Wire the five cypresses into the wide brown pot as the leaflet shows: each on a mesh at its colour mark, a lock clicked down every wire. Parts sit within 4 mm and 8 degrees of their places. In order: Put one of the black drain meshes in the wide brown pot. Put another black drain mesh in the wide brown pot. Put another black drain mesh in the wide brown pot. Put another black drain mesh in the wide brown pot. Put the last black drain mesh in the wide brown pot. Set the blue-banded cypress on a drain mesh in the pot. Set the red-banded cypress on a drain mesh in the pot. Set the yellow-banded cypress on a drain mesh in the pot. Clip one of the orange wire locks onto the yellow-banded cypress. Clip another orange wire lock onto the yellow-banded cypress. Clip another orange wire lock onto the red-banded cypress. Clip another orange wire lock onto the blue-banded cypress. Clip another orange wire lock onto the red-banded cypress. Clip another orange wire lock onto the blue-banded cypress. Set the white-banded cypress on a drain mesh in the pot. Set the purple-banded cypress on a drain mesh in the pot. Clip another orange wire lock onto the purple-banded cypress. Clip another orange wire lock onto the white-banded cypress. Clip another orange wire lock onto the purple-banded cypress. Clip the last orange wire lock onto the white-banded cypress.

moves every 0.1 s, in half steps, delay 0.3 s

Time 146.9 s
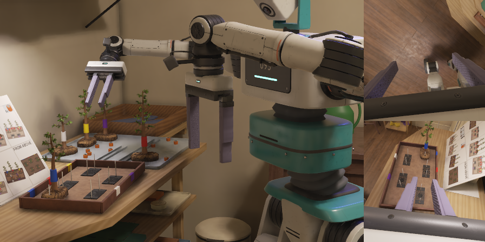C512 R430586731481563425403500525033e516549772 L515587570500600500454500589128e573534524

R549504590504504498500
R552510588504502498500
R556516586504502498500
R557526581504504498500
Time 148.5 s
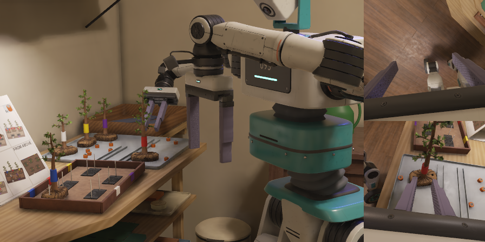C512 R470618773476568430405500532033e546554779 L515587570500600500454500589128e573534524

R498502492
R495508482500502500500
R492516471
R489522461500502500500
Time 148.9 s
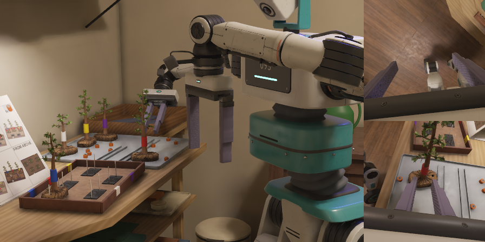C512 R470619772477568431405500532033e546554779 L515587570500600500454500589128e573534524

R487526457
R486526460
R487522466
R489518474
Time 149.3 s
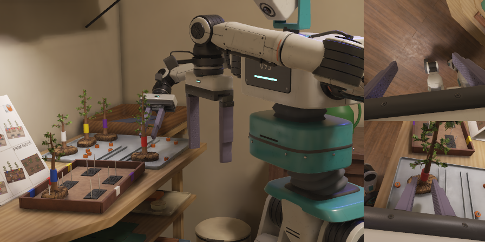C512 R468623764476568431406500533033e548554779 L515587570500600500454500589128e573534524

R494512483
R497504490
R500502496
hold
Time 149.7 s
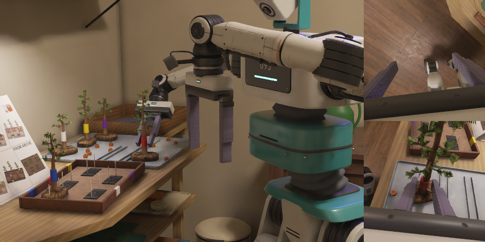C512 R465628758476568431406500533033e547556779 L515587570500600500454500589128e573534524

hold
R500500500500500500478
hold
hold
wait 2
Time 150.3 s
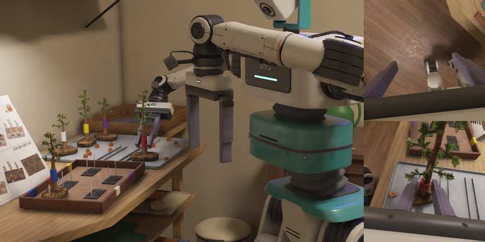C512 R465628757476568431406500533033e547556779 L515587570500600500454500589128e573534524

hold
hold
R498502501500500500495
hold
hold
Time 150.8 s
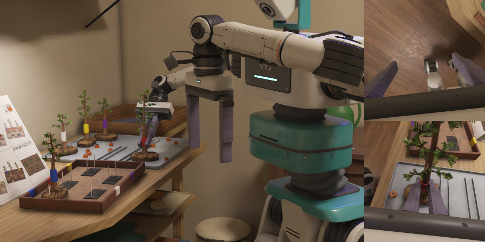C512 R465628757476568431406500533015e547556779 L515587570500600500454500589128e573534524

R497476499
R494452497501502502500
R479432486500512500500
R461424477500520500500
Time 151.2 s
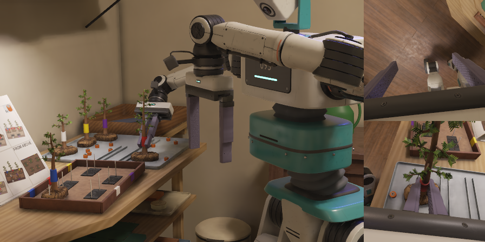C512 R465628757476568431406501533015e547556779 L515587570500600500454500589128e573534524

R452432473500528500500
R452446473498534501500
R452454473498534501500
R450458474498534501500
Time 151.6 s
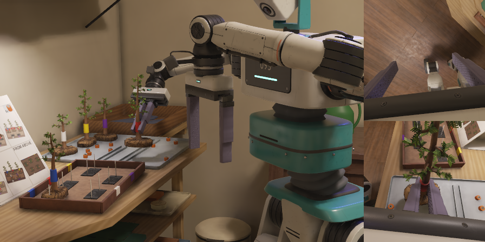C512 R459613753468569435410500544015e551552779 L515587570500600500454500589128e573534524

R449462470498534501500
R450464469500536500500
R452466468500536500500
R452466468498536501500
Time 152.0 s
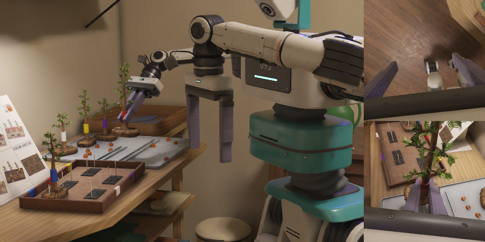C512 R448603747452568445425500566015e554547779 L515587570500600500454500589128e573534524

R450470465498534501500
R454474463500534500500
R458478463500534500500e454420476
R463482463498532501500e449416468
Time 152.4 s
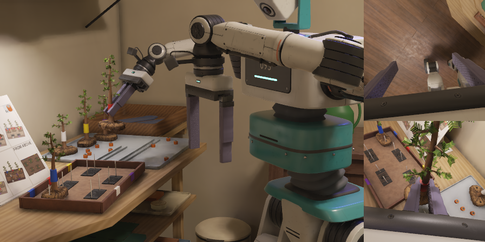C512 R437595740439568460445500584015e552538778 L515587570500600500454500589128e573534524

R466488461498528501500e449438470
R471492461497526499500e452482486
R472494463497526499500e454520502
R468494460498530501500
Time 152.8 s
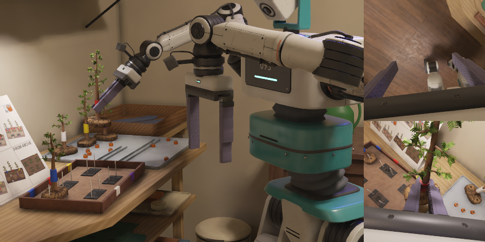C512 R428591732431569477467499594015e542521773 L515587570500600500454500589128e573534524

R466494452501534502500
R470494450501534502500
R473496453499532503500
R480500456499530503500
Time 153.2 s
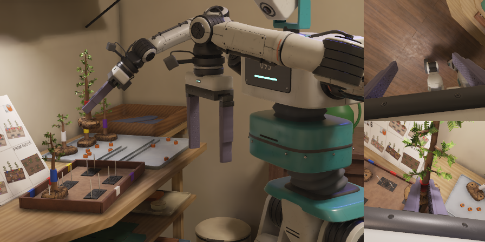C512 R421590722428569491488500599015e530523772 L515587570500600500454500589128e573533524

R485504458500530500500e408656448
R488506455500530500500
R489506445500532500500
R496510439500534500500
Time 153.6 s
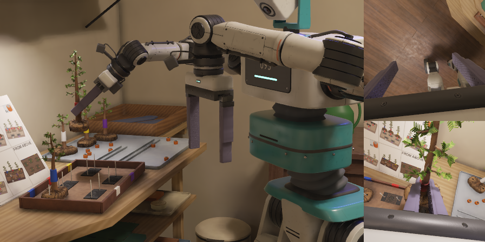C512 R416589712427568509512500599015e510549769 L515587570500600500454500589128e573533524

R498510436503534501500
R500512430503532501500
R497520425500524500500e454508407
R492528432500514500500e468486438
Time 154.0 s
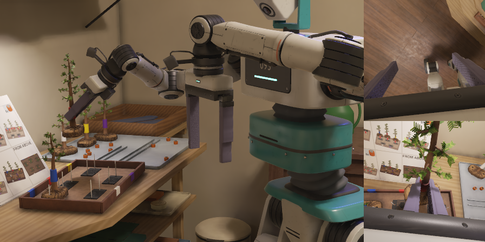C512 R414591699432568526537501593015e491574747 L515587570500600500454500589128e573534524

R488528463e485490472
R486526491
R490516503
hold
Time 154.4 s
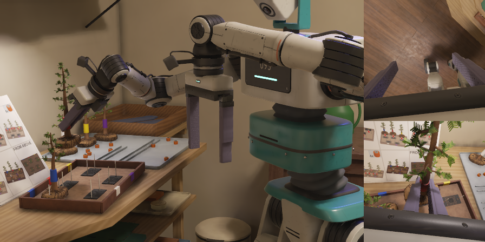C512 R412596685437568538551499586015e480576726 L515587570500600500454500589128e573533524

R500500500
hold
R500502500
R500510500
R501522497498500501500
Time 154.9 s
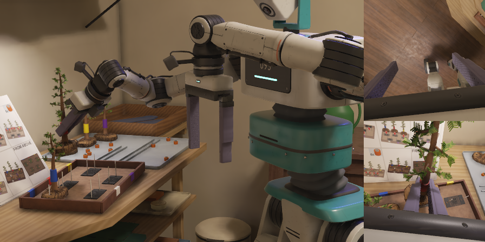C512 R411599685437568537551500586015e480577726 L515587570500600500454500589128e573534524

R501538497
R499548498
R500548500
R502540499498498501500
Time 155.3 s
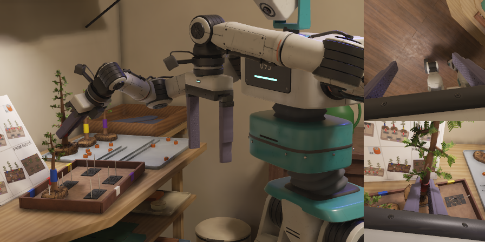C512 R411601684437568537551500586015e480578726 L515587570500600500454500589128e573534524

R501532497
R500530500500500500500
R500536500
R500540500e505508502
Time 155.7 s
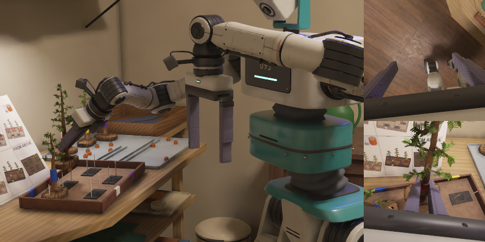C512 R411611684436568536550501586015e483582727 L515587570500600500454500589128e573534524

R500540500
R500536500
R502526499
R500514500
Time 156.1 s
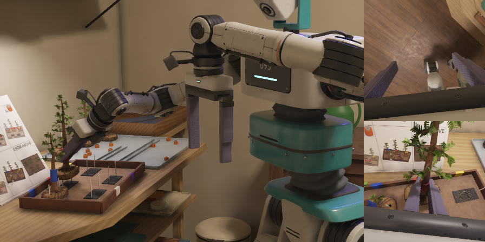C512 R411619684436568536550501586015e484585728 L515587570500600500454500589128e573533524

R500504500
hold
hold
R500500500500500500510
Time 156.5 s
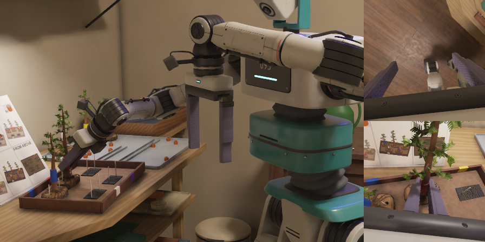C512 R411625684436568536550501586015e485586728 L515587570500600500454500589128e573533524

hold
hold
hold
hold
R500500500
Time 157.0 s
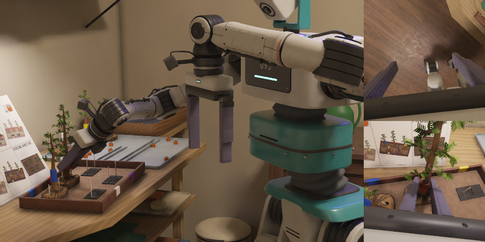C512 R411625684436568536550502586025e485587728 L515587570500600500454500589128e573533524

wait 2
R518486491
R537470481500500500508
R560458473
R577456478500502500500e492492493
R580466506501504502500e483448524
R575482540504504503500e483410554
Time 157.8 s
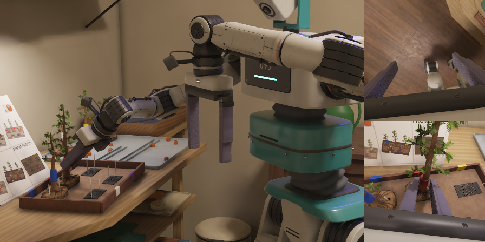C512 R415622682436568536550502586025e485586727 L515587570500600500454500589128e573533524

R557494576503506501500e506424573
R538498600502506499500e533452586
R521500606502506499500
R512498606503506501500
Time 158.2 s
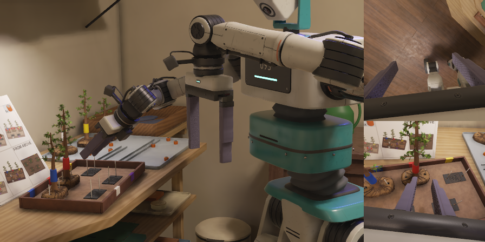C512 R432615683435566537551502586033e482576732 L515587570500600500454500589128e573534524

R506496607503506501500
R503498606503506501500
R501498606501504502500
R498496605502504504500
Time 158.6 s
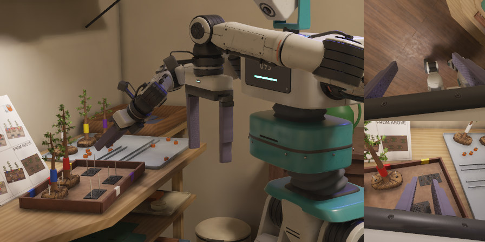C512 R437614706436565541555501584033e492567752 L515587570500600500454500589128e573534524

R495496604504504503500
R491496604503506501500
R489496605501506502500
R486496604501504502500
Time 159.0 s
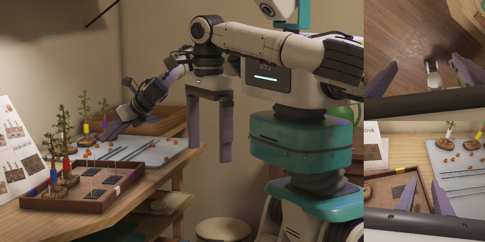C512 R437613729436563544557501582033e508554767 L515587570500600500454500589128e573534524

R483496603504504503500e548464514
R481498602504504503500e541474510
R479498603501504502500e535478507
R478498601501504502500
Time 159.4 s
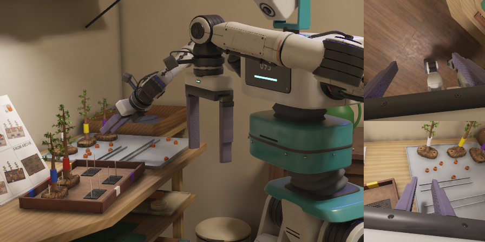C512 R435613753437562547560501580033e522541773 L515587570500600500454500589128e573534524

R474498599502504504500
R471502601504504503500
R468502600503504501500
R466506596501504502500
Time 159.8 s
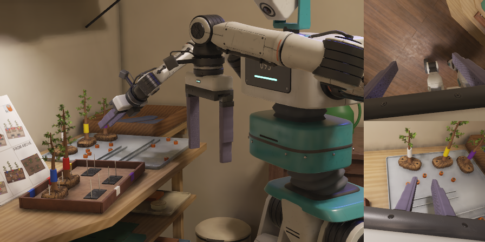C512 R430612776437560550563501578033e529536775 L515587570500600500454500589128e573533524

R462516587
R461524572501502502500
R466526551
R474522529
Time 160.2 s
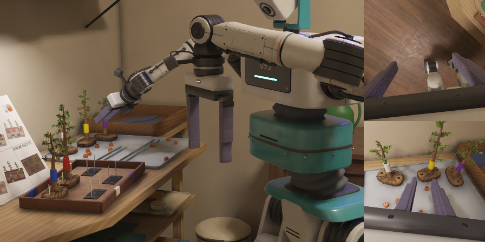C512 R423613798438558553565500576033e528536775 L515587570500600500454500589128e573534524

R486514512
hold
hold
hold
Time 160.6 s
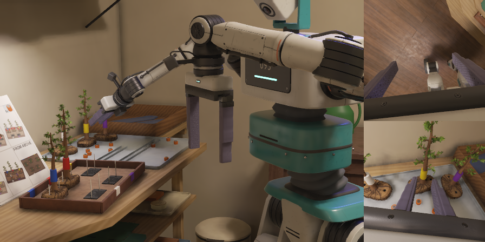C512 R416618810438557554566501575033e522541774 L515587570500600500454500589128e573534524

hold
hold
R499500498
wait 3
R495506503
R488512508
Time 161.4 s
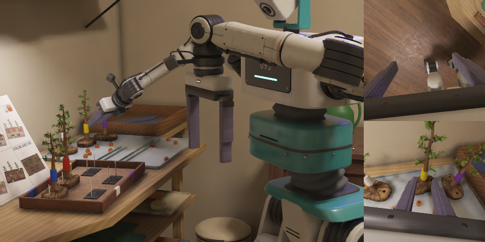C512 R415619810438557554566500575033e521542774 L515587570500600500454500589128e573533524

R480520517502502499500
R472524524500504500500
R468526525500502500500
R471524526
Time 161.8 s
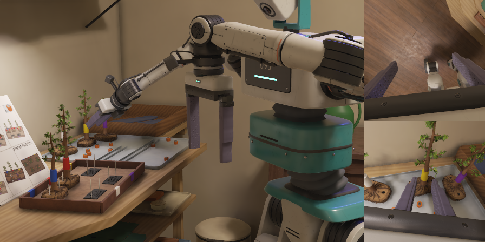C512 R413620812438557554566500575033e520543773 L515587570500600500454500589128e573533524

R475520522
R480516517
R488510511
R494506505
